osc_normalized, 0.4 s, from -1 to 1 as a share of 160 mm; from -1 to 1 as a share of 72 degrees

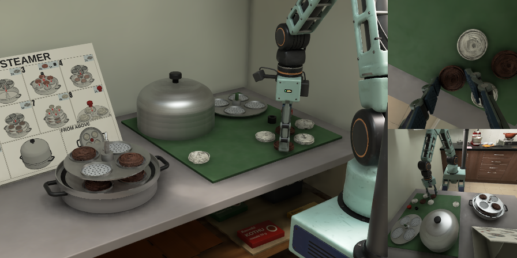R 432 -148 35, 0 0 -100, 69 -72 0, 53. Base. Camera -507 824 636, 75 -54 -40, -58 -81 0

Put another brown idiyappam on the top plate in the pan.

[-0.135, 0.188, 0.326, 0.000, 0.000, -0.067, 0.26, 0.000, 0.000, 0.000]
